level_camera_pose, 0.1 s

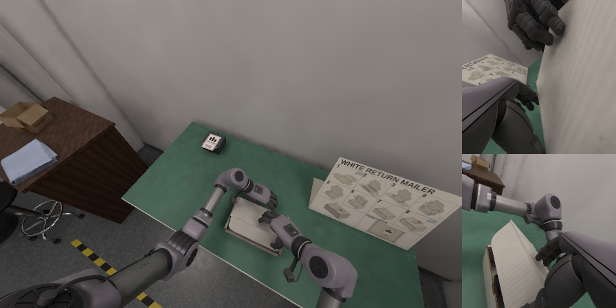R 139 643 100, -24 97 8, -35 -16 92, 74, tips 16 2 124, 25 91 126, 5 91 125, -15 91 122, -36 87 110. L 151 740 230, 24 97 -9, -91 26 33, 83, tips 14 2 124, 25 -96 125, 5 -95 125, -15 -96 121, -38 -95 107. Base. Camera 1649, 0 81 58, 100 0 0
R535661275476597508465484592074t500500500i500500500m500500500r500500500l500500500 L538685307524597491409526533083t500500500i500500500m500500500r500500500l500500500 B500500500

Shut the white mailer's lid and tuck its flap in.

R535664275483596523464472589054t499508501i500496500m500498500r500495500l500499500 Lt501500500
